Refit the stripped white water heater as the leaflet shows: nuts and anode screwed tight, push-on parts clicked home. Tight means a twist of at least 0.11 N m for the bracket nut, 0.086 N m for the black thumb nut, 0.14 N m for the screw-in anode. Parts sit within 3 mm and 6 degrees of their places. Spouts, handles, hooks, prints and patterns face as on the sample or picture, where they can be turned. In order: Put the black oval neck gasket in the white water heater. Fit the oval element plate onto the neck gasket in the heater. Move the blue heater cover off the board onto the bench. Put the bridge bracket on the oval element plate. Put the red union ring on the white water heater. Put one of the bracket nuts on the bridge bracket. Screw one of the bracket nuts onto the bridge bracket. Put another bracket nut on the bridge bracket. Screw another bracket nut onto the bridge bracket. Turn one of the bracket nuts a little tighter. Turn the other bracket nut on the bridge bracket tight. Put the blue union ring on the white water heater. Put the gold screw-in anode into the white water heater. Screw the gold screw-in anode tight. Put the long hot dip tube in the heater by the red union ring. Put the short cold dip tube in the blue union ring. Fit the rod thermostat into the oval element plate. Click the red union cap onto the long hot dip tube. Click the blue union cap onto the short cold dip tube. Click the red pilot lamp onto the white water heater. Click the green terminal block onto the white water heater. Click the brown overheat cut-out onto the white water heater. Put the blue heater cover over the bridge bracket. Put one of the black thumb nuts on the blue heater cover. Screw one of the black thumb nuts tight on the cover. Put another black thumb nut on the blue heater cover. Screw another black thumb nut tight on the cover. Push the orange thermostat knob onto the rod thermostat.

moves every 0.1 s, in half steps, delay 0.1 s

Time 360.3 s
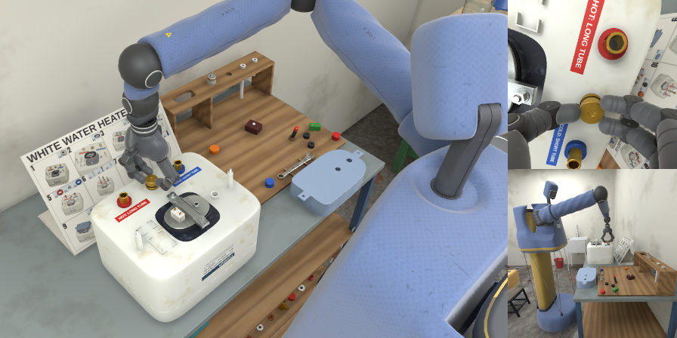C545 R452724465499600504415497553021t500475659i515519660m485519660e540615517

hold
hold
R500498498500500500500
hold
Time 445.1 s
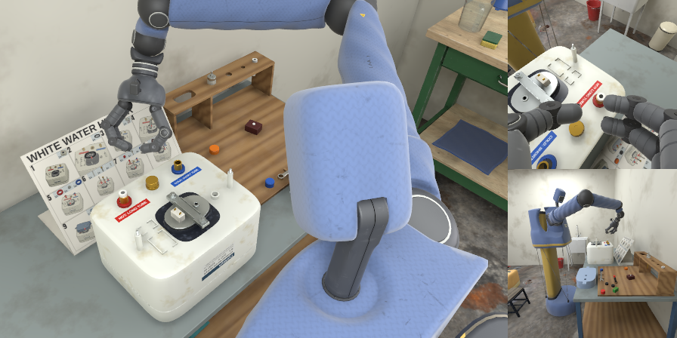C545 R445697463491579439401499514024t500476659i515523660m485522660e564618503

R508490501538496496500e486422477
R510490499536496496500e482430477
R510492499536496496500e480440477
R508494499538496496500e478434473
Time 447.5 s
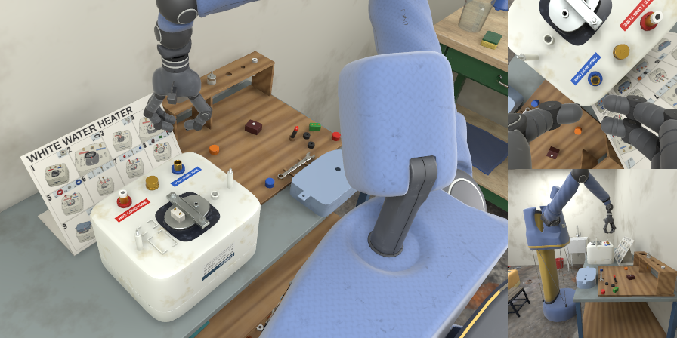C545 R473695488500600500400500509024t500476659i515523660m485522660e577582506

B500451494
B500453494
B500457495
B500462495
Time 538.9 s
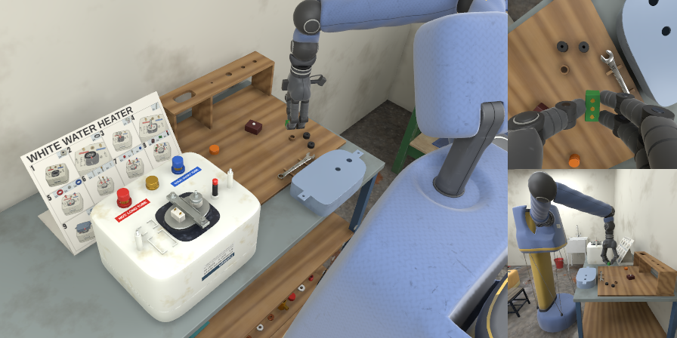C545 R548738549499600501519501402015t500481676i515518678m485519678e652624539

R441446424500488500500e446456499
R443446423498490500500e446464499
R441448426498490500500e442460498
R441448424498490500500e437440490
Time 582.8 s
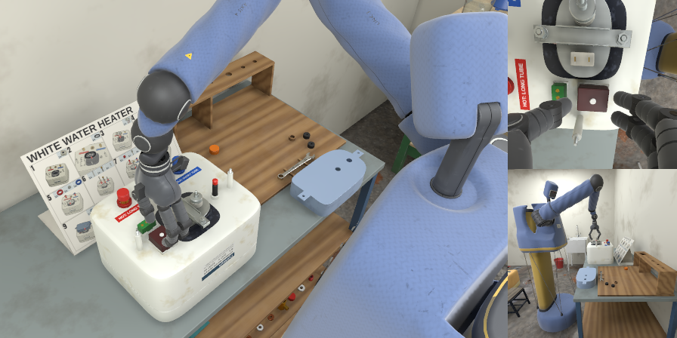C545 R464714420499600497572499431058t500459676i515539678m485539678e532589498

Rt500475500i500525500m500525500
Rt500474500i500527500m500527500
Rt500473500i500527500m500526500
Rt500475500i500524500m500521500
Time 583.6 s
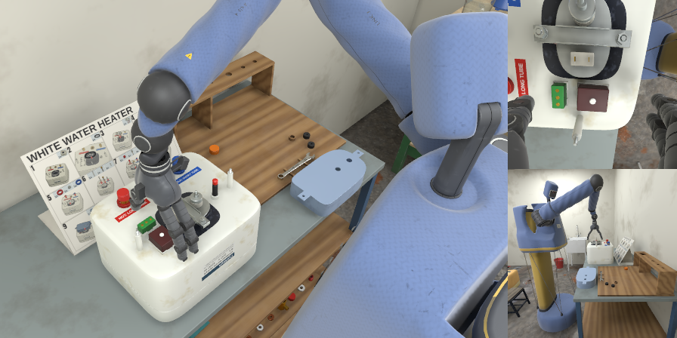C545 R464714420499600497572499431152t500408677i515591678m485590678e532589498

R502480498i500494500
R506466502i500495500
R527468520t500504500i500497500m500498500
R553478541t500502501i500498501m500498501
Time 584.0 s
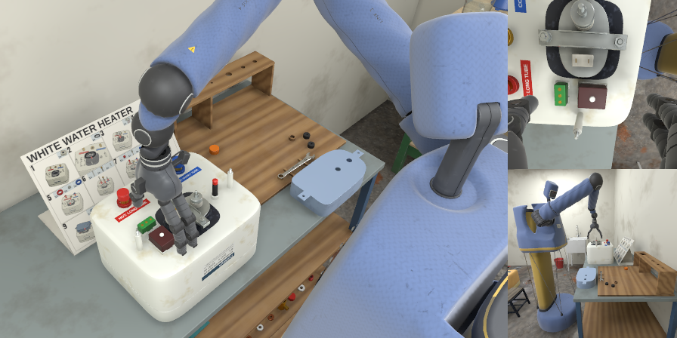C545 R465709421499600497572499431148t500413677i515584678m485584678e533587499

R570488558t500500501i500501501m500500501e578492553
R580496565t500495500i500505500m500505500e586494557
R582498567t500494499i500507499m500507499
R582498565t500495499m500506499
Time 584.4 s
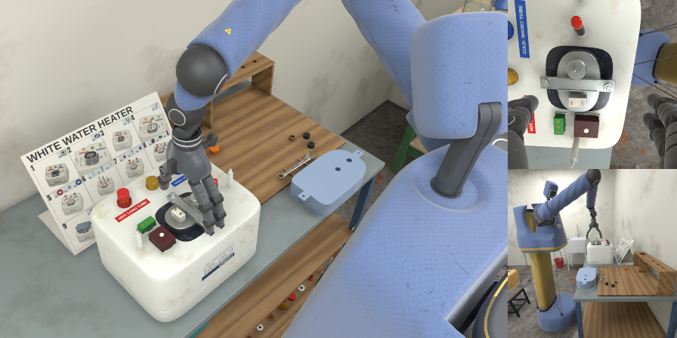C545 R483708436498600497572499431152t500411677i515588678m485588678e554585512

R582498565502500498500e595504550
R582500565e599502544
R580506565e601510544
R580512565502502498500e601518544
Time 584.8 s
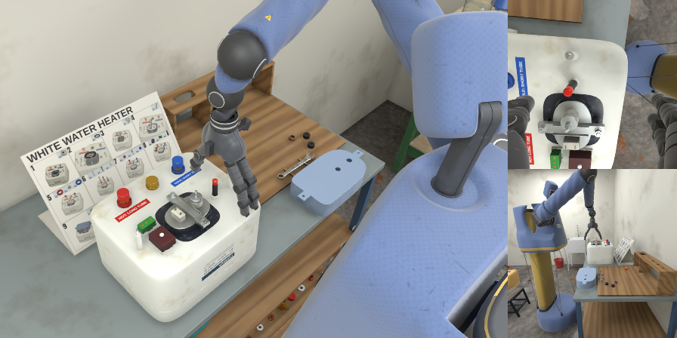C545 R501708451498600498572499431152t500408676i515591678m485591678e576586523

R580520565e599524542
R580526563e601530540
R578530561e600536536
R576534561e600540532
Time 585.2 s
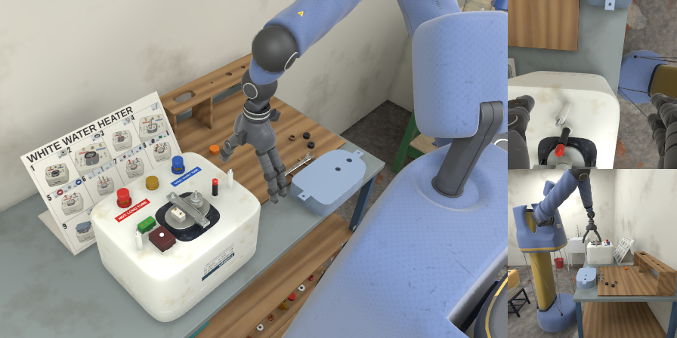C545 R516713464499600498572499430152t500408676i515591678m485591678e592590529

R576538559e600544530
R576540559e600548524
R576542559504500500500e601550520
R574544559e603552515
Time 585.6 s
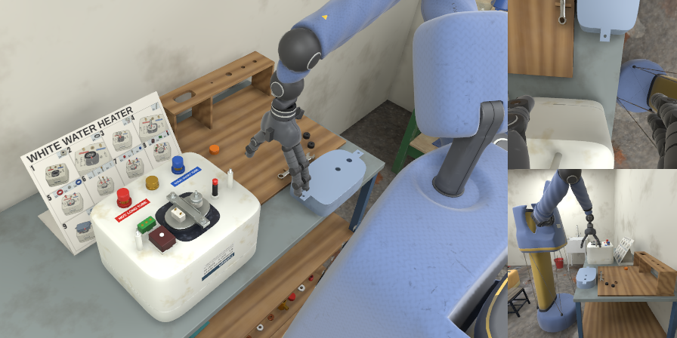C545 R535723480499600498572500431152t500408676i515591678m485591678e620601537

R572544558e605554511
R574544557e606554503
R574546557502502498500
R574544557
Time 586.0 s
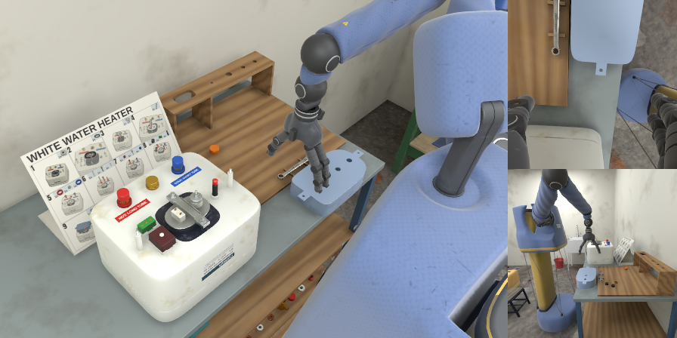C545 R549733492499600499572500430152t500408676i515591678m485591678e637610538

R574544559
R574544559e607554481
R574546557e601550476
R570544558504500500500e596552472
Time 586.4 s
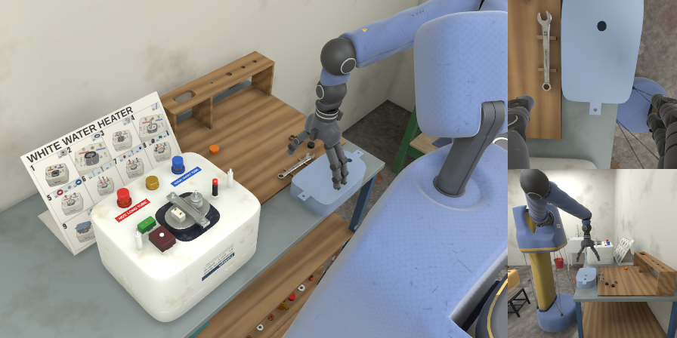C545 R565743505499600499571500430152t500408676i515591678m485591678e660622536

R568540556e592552470
R561536548e580546471
R540536531
R519532515
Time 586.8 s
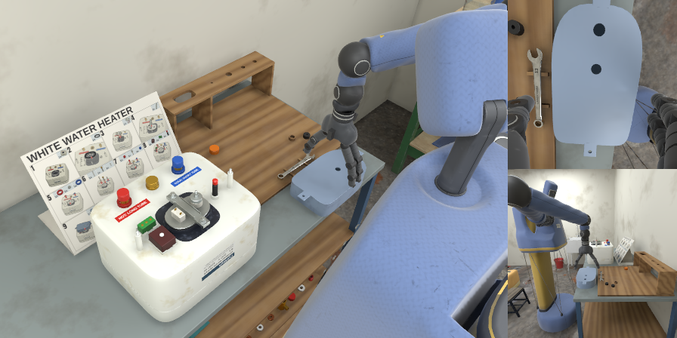C545 R579752517499600499571500430152t500408676i515591678m485591678e679632530

R504516504
hold
hold
hold
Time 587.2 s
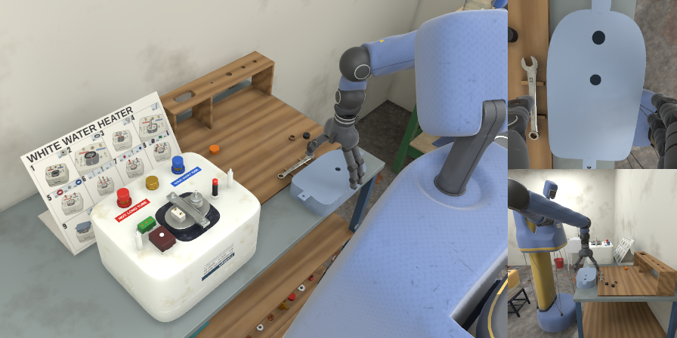C545 R581756518499600500571501430152t500408676i515591678m485591678e681635529

hold
hold
hold
R498496496
hold
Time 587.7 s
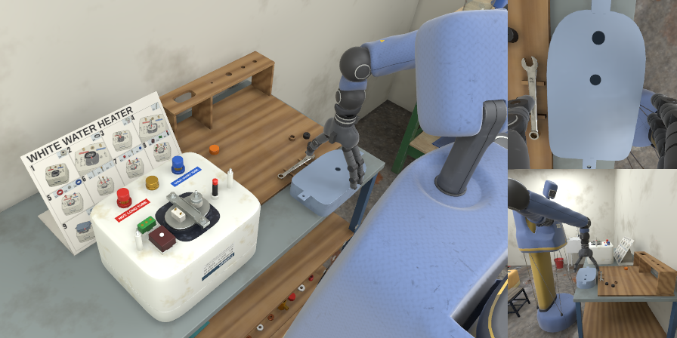C545 R581756518499600500571501430152t500408676i515591678m485591678e681635529

hold
hold
R502512496
R502528496500502500500
R502536496
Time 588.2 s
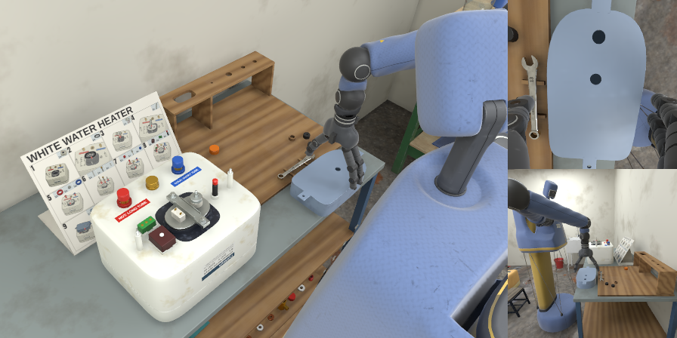C545 R581757518499600500571501430152t500408676i515591678m485591678e681635529

R502532496
R500528496e508528499
R500522496e506528500
R502512496
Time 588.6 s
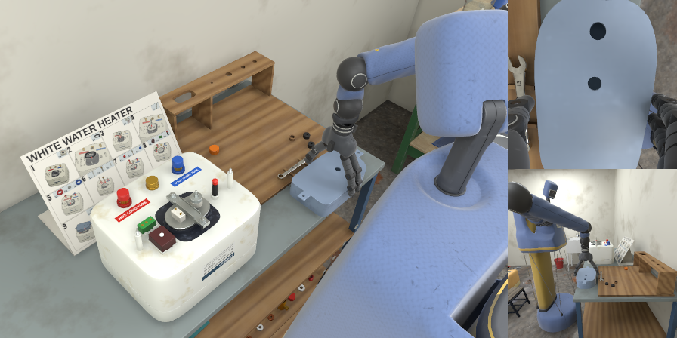C545 R581765518500600500571500429152t500408676i515591678m485591678e679639530

hold
R500498496
Rt500504500i500495500m500495500
Rt500505500i500494500m500494500
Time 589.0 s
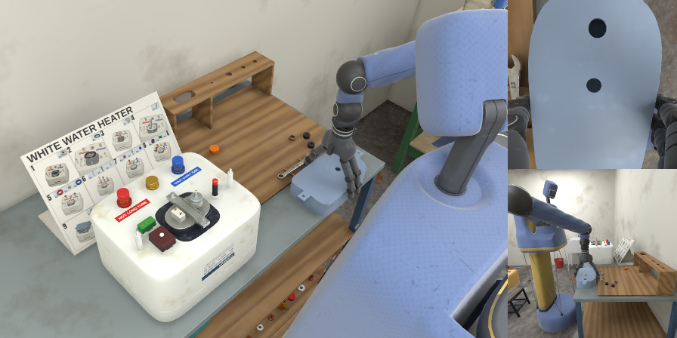C545 R581767517499600500571501429152t500408677i515590678m485591678e680641531

Rt500505500i500495500m500495500
Rt500499500i500499500m500499500
Rt500504502i500497502m500497502
Rt500509504i500493503m500493503
Rt500514504i500490503m500490503
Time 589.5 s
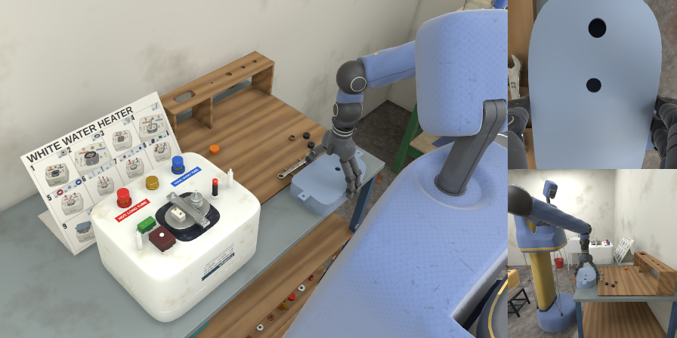C545 R581767517499600500571501429151t500412677i515585678m485586678e680641531

hold
hold
R500480498i500490503m500490503
R498460496
R491442491
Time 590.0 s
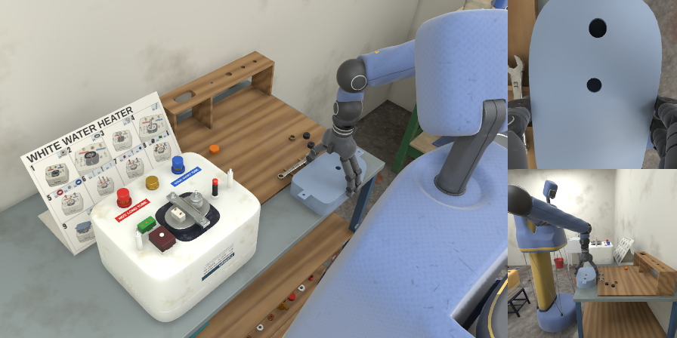C545 R581764518499600500571501429149t500414677i515585678m485585678e680640530

R481430485
R466420476e478466505
R458416467e465454510
R452410463
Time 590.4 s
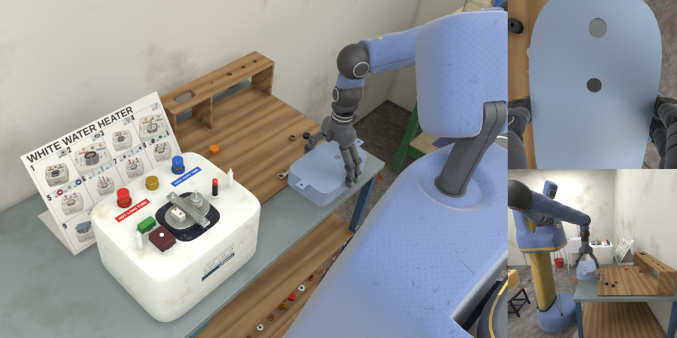C545 R576750514499600500571501429149t500414677i515585679m485585678e678635530

R452408463
R451410461
R452410463e454444507
R452412463e452440503
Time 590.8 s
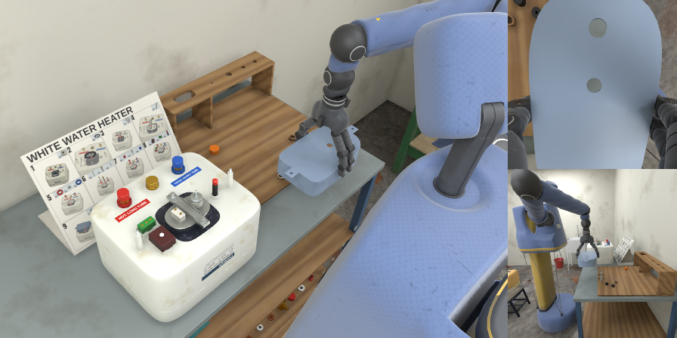C545 R566730506499600501571501429149t500414677i515585679m485585678e668624533

R451412461e456442501
R449414459e450442497
R445414459e448440495
R441418456e444442496
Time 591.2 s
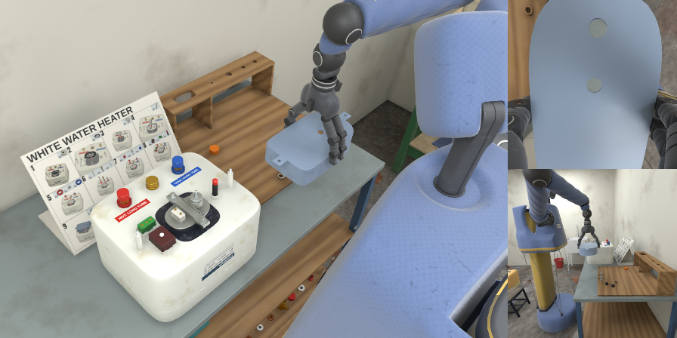C545 R553710497499600501571501429149t500414677i515585679m485585679e652606533

R439424454e441438492
R435432450e436412476
R430440446e431390458
R426452443e423408463
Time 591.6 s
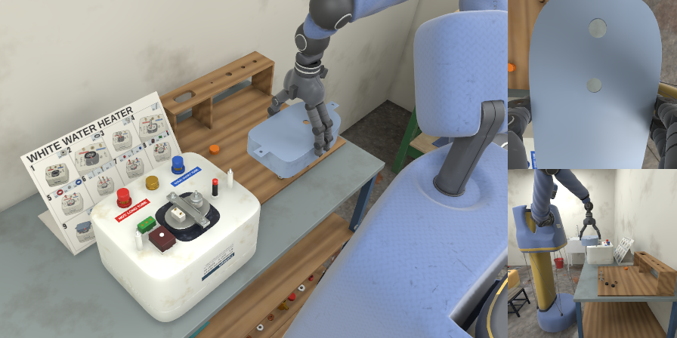C545 R541697488500600501571501429149t500414677i515585679m485585679e640592531

R420464439e414444477
R418482437e405470488
R416494437e401482490
R416498437e397486487
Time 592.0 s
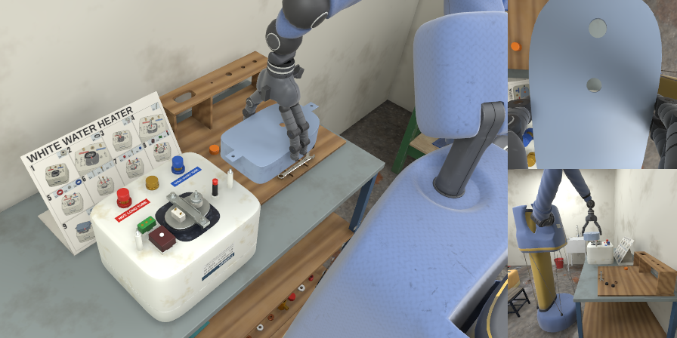C545 R522691474500600501571500429149t500414677i515585679m485585679e613574523

R416498435e397488483
R416498433e399490480
R416498433e400494476
R414496435e402498474
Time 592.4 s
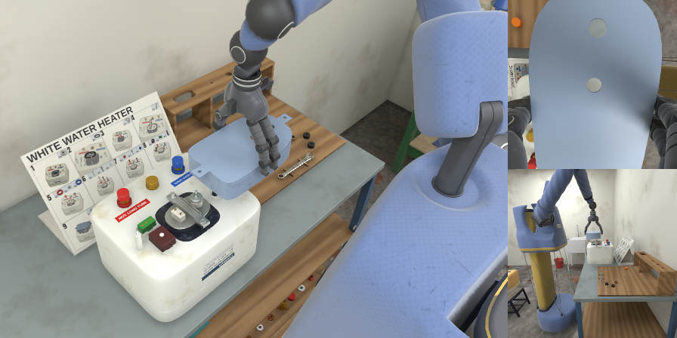C545 R504691460500600500571500429149t500414677i515585679m485585679e589570517

R416498435e404500470
R416498435e408500468
R418498437500498502500e411502464
R422500441e417506463
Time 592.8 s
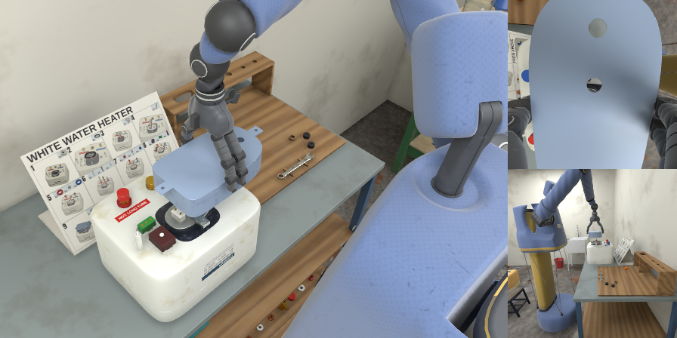C545 R487691449500600500571500430149t500414677i515585679m485585679e573569511

R432504446e428510469
R458514465e451514485
R483524485e474518502
R498518496e493516508
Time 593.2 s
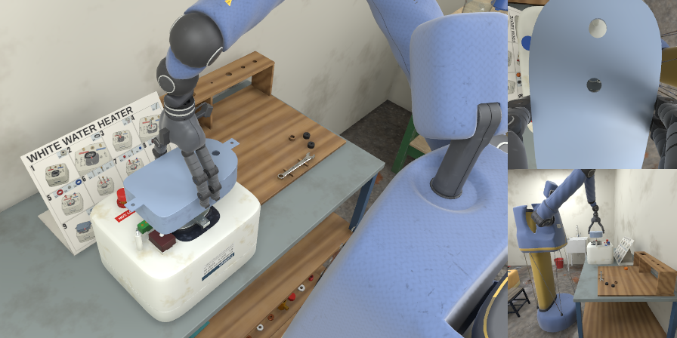C545 R475695439500600501571500430149t500414677i515585679m485585679e555571503

R502506498e501510508
Re502504506
R500496496
R500500496
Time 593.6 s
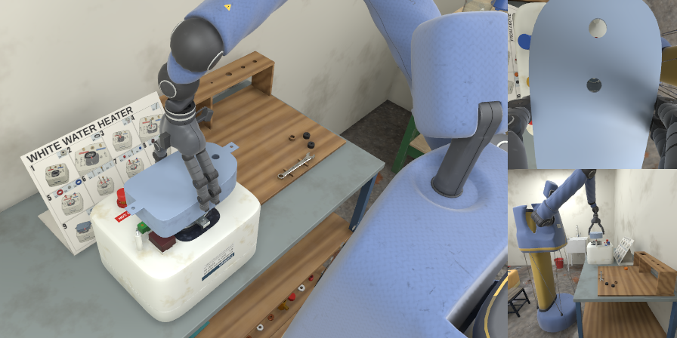C545 R475696440499600500571501430149t500414677i515585679m485585679e555572504

R500514496
R500530496
R498546496
R498556496e477536510
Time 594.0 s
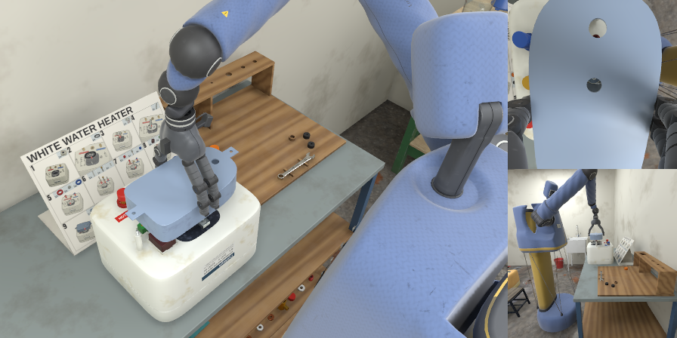C545 R475700439499600500571501430149t500414677i515585679m485585679e553574504

R500554496500500498500e477534510
R500542496e481530509
R500524496500500500500e490518507
hold
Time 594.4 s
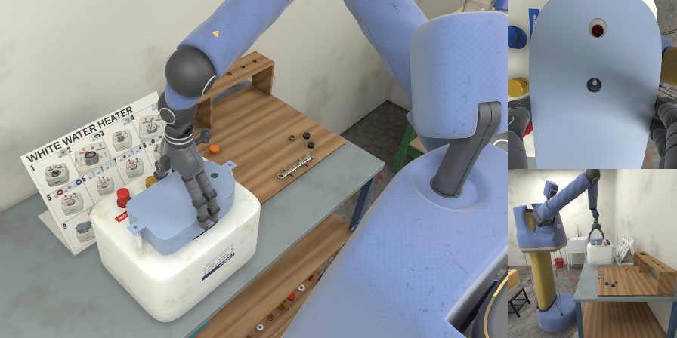C545 R475712439501600500571500430149t500414677i515585679m485585679e548581506

hold
hold
hold
R500502498
